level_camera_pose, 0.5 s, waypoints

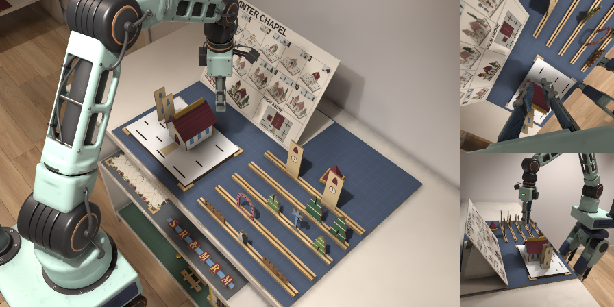R -25 894 922, 0 100 0, -1 0 -100, 22. Base. Camera 1914, 0 77 64, 100 0 0
R494723481500600500499500400022 B500500500

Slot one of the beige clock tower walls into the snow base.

R534727460500600499442499418022
